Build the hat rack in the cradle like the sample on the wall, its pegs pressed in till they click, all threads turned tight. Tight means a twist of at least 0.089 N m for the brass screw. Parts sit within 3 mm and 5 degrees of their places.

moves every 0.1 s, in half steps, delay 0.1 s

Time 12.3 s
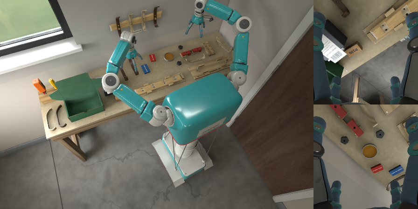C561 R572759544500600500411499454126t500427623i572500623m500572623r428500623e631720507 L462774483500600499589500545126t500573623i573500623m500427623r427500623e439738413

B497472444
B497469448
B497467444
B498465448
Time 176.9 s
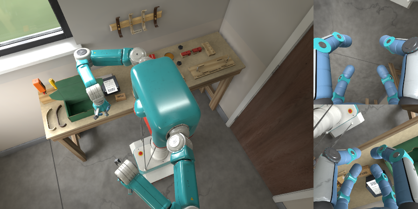C561 R425774387500600500437500578025t500482623i519500623m500519623r482500624e398733453 L474757289501600500505500600056t500534623i535500623m500465623r466500623e533718249

B498532484
B498531491
B498531482
B498530476
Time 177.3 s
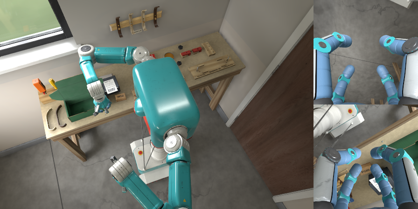C561 R426773392500600500442500582025t500482623i519500623m500519623r482500624e402733460 L468757291500600500512500599056t500534623i535500623m500465623r466500623e523719247

B498529474
B498528468
R500496500 L500498500 B497527461
R499498502 L497498501 B497526456
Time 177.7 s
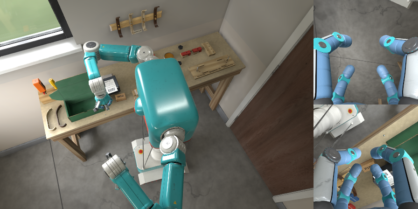C561 R427773399500600500449500586025t500482623i519500623m500519623r482500624e409733468 L461757294500600500520500598056t500534623i535500623m500465623r466500623e512719245

B497525456
B497523451
B496522444
R499498502 L499498502 B496520440
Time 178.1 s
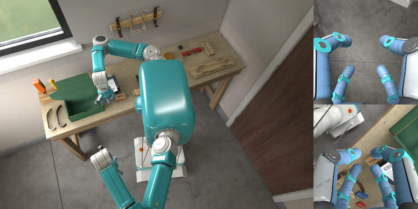C561 R430773410500600500462500592025t500482623i519500623m500519623r482500624e421733480 L448757301500600500533500594056t500534623i535500623m500465623r466500623e491719246

B496518439
B496516435
L500498500 B496514432
B496511429
